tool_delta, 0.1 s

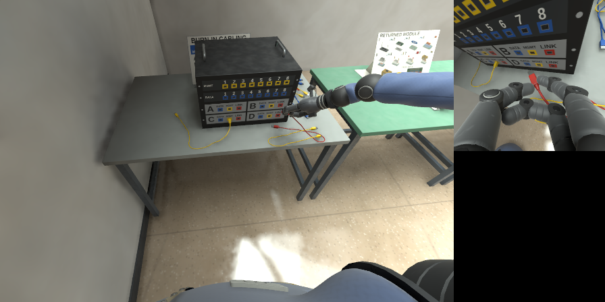R 288 603 756, -54 69 49, 84 42 33, 0, tips 0 -2 170, 15 23 180, -15 -24 119. Base. Head -7 49. Camera 1564, 0 76 65, 100 1 0

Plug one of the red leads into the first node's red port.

R494460515482497517501t500517489i500476491m500499499 B500500500
